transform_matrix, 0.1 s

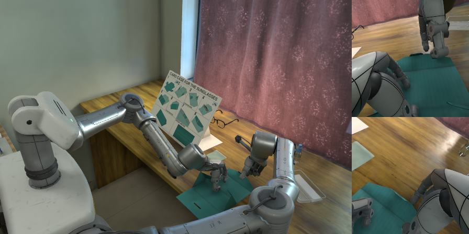R 745 -48 789, -35 13 -93, 92 21 -32, 23, tips 15 23 122, 17 78 124, 6 47 80, -11 43 71. L 666 -6 753, 13 -36 -93, -94 -35 0, 22, tips 15 -23 120, 18 -74 122, 7 -47 78, -11 -44 70. Base. Camera 12 -552 1565, 51 69 -51, 81 -59 2
right matrix: -0.155 0.923 -0.352 0.745 0.969 0.212 0.130 -0.048 0.195 -0.321 -0.927 0.789; gripper: 0.023; thumb: 0.015 0.023 0.122; index: 0.017 0.078 0.124; middle: 0.006 0.047 0.080; ring: -0.011 0.043 0.071
left matrix: 0.325 -0.937 0.131 0.666 -0.867 -0.350 -0.356 -0.006 0.379 0.002 -0.925 0.753; gripper: 0.022; thumb: 0.015 -0.023 0.120; index: 0.018 -0.074 0.122; middle: 0.007 -0.047 0.078; ring: -0.011 -0.044 0.070
base: 0.000 0.000 0.000

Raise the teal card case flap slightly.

right matrix: -0.169 0.922 -0.349 0.754 0.974 0.210 0.082 -0.049 0.149 -0.326 -0.933 0.774; index: 0.017 0.077 0.123; middle: 0.006 0.047 0.081; ring: -0.011 0.043 0.072
left matrix: 0.326 -0.936 0.129 0.667 -0.867 -0.351 -0.353 -0.004 0.376 0.003 -0.927 0.743; gripper: 0.023; thumb: 0.015 -0.023 0.122; index: 0.017 -0.078 0.124
